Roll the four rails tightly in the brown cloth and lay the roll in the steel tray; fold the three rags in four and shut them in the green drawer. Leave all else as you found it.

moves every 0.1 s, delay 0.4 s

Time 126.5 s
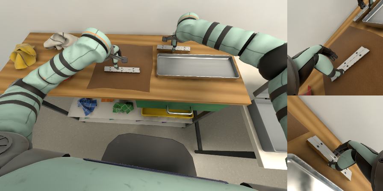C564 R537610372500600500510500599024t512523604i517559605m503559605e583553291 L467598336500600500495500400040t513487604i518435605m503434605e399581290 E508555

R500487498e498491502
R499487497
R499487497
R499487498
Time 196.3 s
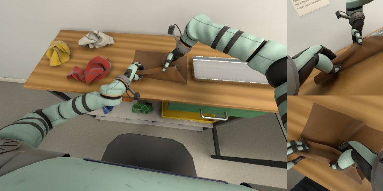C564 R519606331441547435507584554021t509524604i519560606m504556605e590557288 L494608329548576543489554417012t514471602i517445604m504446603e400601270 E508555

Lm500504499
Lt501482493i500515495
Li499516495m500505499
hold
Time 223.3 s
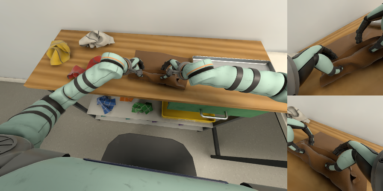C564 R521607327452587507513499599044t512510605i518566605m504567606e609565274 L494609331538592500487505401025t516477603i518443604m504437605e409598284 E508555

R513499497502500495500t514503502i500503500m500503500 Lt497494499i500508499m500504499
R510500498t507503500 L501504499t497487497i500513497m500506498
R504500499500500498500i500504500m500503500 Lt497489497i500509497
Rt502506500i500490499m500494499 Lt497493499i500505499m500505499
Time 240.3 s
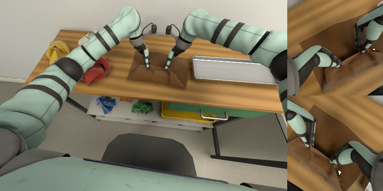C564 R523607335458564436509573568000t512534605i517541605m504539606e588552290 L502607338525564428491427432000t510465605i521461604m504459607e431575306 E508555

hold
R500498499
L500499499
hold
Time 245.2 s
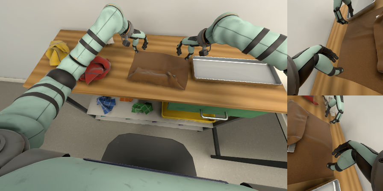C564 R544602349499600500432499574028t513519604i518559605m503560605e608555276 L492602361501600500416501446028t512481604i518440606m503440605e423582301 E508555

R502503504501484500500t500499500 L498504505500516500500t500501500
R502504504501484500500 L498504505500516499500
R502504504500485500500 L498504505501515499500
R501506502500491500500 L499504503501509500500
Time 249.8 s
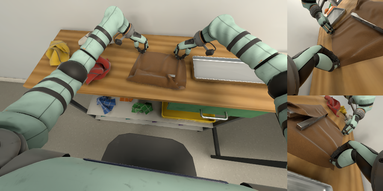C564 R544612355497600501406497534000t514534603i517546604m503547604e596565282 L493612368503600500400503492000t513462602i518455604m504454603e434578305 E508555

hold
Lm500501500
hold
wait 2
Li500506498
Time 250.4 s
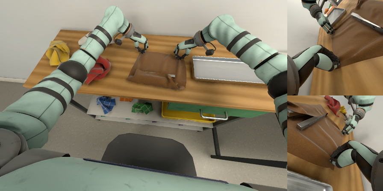C564 R544612355497600501406497534000t514534603i518546604m503547604e596565282 L493612368503600500400503492000t512462602i518456604m504455604e434578305 E508555

hold
Lt502493497m500501499
hold
hold
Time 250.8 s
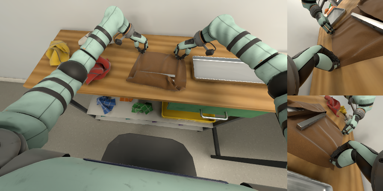C564 R544612355497600501406497534000t514534603i518546604m503547604e596565282 L493612368503600500400503492000t512462602i518456604m504456604e434578305 E508555

Li499506498m500501500
hold
hold
hold
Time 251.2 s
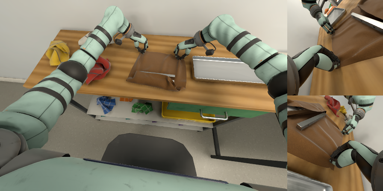C564 R544612355497600501406497534000t514534603i518546604m503547604e596565282 L493612368503600500400503492000t512462602i518456604m504456603e434578305 E508555

hold
hold
hold
hold
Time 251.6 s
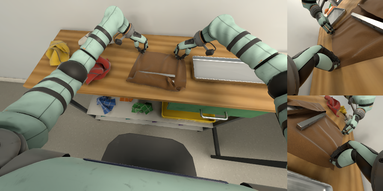C564 R544612355497600501406497534000t514534603i518546604m503547604e596565282 L493612368503600500400503492000t512462602i518456605m503456604e434578305 E508555

hold
R500497498 L499496497
R499493496 L498493495
R499490495 L498490494i499507497
R500489495 L498489494
R499487493 L498486492t500505502i500501500m500500501
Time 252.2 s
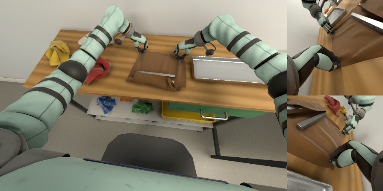C564 R544612355497600501406497534000t514534603i518546604m503547604e596565282 L493612368503600500400503492000t512462602i518456605m503456604e434578305 E508555

R499485492 L499484491t500502502i500503500m500502501
R499484492i499494498 L499483491i500503500
R498484491 L498482489t501501500i499501499m500499500
R498482484 L498480482t501497499i499503499m500501500
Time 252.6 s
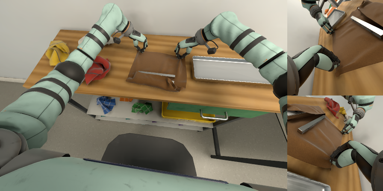C564 R544608353497600501406497534000t513535602i518546604m503546604e598564281 L493608366503600500400503492000t512462602i518456605m503456604e432578305 E508555

R497480478e514488492 L497479475
R498487483 L497486482
R499495493 L499494493
hold
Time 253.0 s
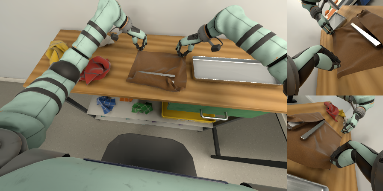C564 R543602350497600501406497534000t513535602i517546604m503545603e601561280 L492601361503600500400503492000t512465604i518457605m503456605e428577304 E508555

hold
hold
L499498498
L500498498
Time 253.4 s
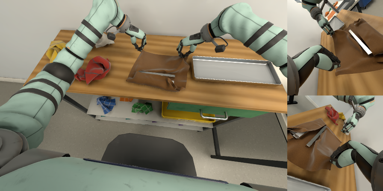C564 R542598345497600501406497534000t513535602i517546604m503545603e605557278 L492596356503600500400503492000t512465604i518457605m503457605e423577304 E508555

L502498496498495501500t501498499i500502499m500500499
L504499494495488502500t501500500i500500499m500499500
L505499493493484503500t501506500i500494500m500493500
L506499492492484503500t501503500i500496500m500497500
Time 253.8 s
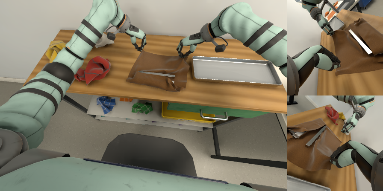C564 R542598345497600501406497534000t513535602i517546604m503545603e605557277 L491596356503600500400503492000t512465604i518457605m503457605e423577304 E508555

L506498491492484503500t501507500i500493500m500493500
L505498491492484503500t500502500i500498500m500498500
L505498491493484503500t500507500i500493500m500493500
L505499492493484503500t500502500i500498500m500498500
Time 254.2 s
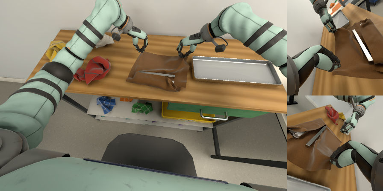C564 R542598345497600500406497534000t513535602i517546604m503545603e605557277 L493597353500600492404498474000t513467604i518454605m503454605e422577304 E508555

L505499492492484503500t500507500i500493500m500493500
L505498492492484503500t500502500i500498500m500498500
L505498492493484503500t500507500i500493500m500493500
L505499491493484503500t500502500i500498500m500498500
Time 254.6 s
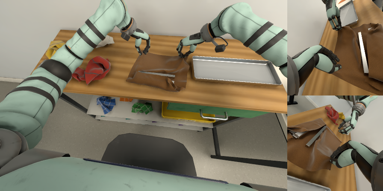C564 R542598345497600501406497534000t513535602i517546604m503545603e605557277 L496597349498598479415488449013t513473604i518448605m503448605e422574305 E508555

L505499491493483503500t500507500i500494500m500494500e505497502
L505499492492483502500t500502500i500499500m500499500
L505499492492484503500t500507500i500494500m500494500
L505499492493484503500t500502500i500498500m500499500
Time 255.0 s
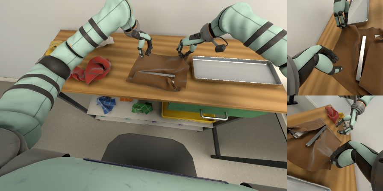C564 R542598345497600500406497534000t513535602i517546604m503545603e605557277 L498597346500595469428478434022t513477604i518443605m503443605e422572306 E508555

L504499491493484503500t500506500i500494500m500494500
L504499491492484503500t500501500i500499500m500499500
L504498492492484503500t500506500i500494500m500494500
L504499491493484503500t500502500i500499500m500499500
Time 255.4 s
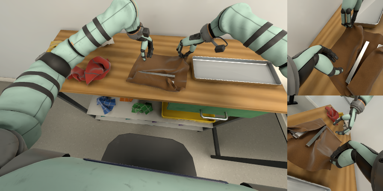C564 R542598345497600500406497534000t513535602i517546604m503545603e605557277 L501597342506590458451466420032t513483604i518438605m503438605e424569307 E508555

L504499491493484503500t500507500i500494500m500494500
L504499492492484503500
L506503490494489502500
L507509488t500500501i500499500m500499500
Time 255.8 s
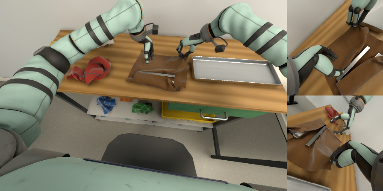C564 R542598345497600501406497534000t513535602i517546604m503545603e605557277 L503597339512586450471455415040t512487604i518434605m503434605e425566309 E508555

L507512488500499500500t500500501m500499500
L507513488
L507513488e506515497
L507513487
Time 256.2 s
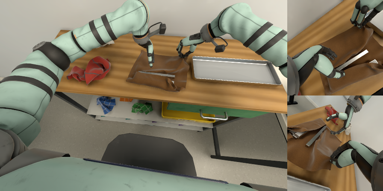C564 R542598345497600501406497534000t513535602i517546604m503545603e605557277 L506599335519582445489447416049t512492604i518430605m503430605e426563310 E508555

L505509489
L501503492
L499499493
L499498493
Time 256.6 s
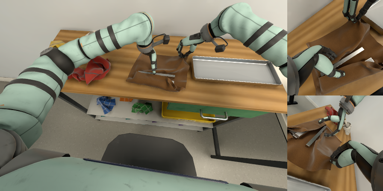C564 R542598345497600500406497534000t513535602i517546604m503545603e605557277 L509605330519582446489447416049t512492605i518430605m503429605e428567309 E508555

L499498493
L499499493
L499499493m500501500
L499498493
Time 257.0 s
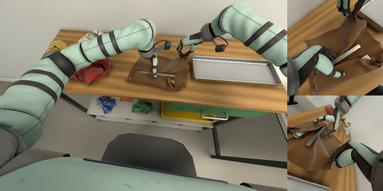C564 R542598345497600501406497534000t513535602i517546604m503545603e605557277 L510607326519582446489447416050t512492605i518430605m503429605e428569308 E508555

L499498493
L499499493m501502500
L499499493
L498499493
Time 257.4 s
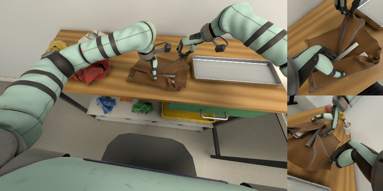C564 R542598345497600500406497534000t513535602i517546604m503545603e605557277 L510607323519582446489447416050t512492605i518430605m503429605e427569308 E508555

hold
L499498497m499502500
hold
hold
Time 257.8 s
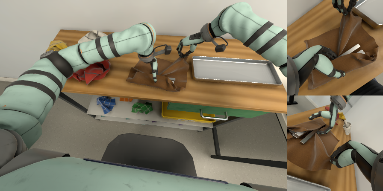C564 R542598345497600500406497534000t513535602i517546604m503545603e605557277 L510607321519582446489447416050t512492605i518430605m504429605e426569308 E508555

Lm499503500
hold
hold
hold
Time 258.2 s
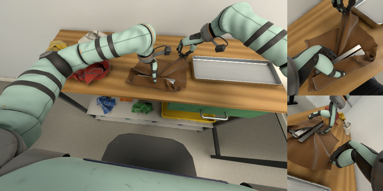C564 R542598345497600500406497534000t513535602i517546604m503545603e605557277 L509607321519582446489447416050t512492605i518430605m504429605e426569308 E508555

hold
hold
Lm500502500
hold
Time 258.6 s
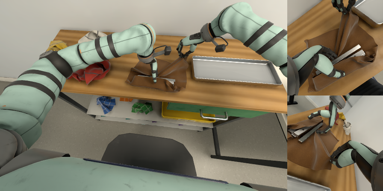C564 R542598345497600500406497534000t513535602i517546604m503545603e605557277 L509607321519582446489447416049t512492605i518430605m503429605e426569308 E508555

L499497500501500500500
L499495501502500500500
L500494502502500499500m501501500
L499494503503500499500m500499500
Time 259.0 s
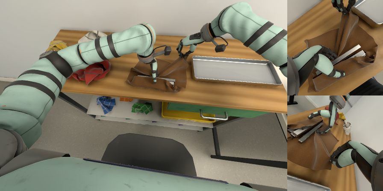C564 R542598345497600500406497534000t513535602i517546604m503545603e605557277 L509607321519582446489447416049t512492605i518430605m503430605e426569308 E508555

L496490507506501501500
L493485512508501502500
L491482514509501502500t501498500i500503500m500502500
L491483514510502501500t500500499i500501500m501500500
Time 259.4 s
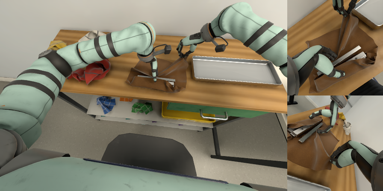C564 R542598345497600501406497534000t513535602i517546604m503545603e605557277 L509605322520583448489450414049t512492605i518430605m504431605e425568308 E508555

L494489512509508500500t500499500i500502500m500501500
L496496510508514500500i500499500
L496499510508517499500e498513495
L496500510507517499500e498514494
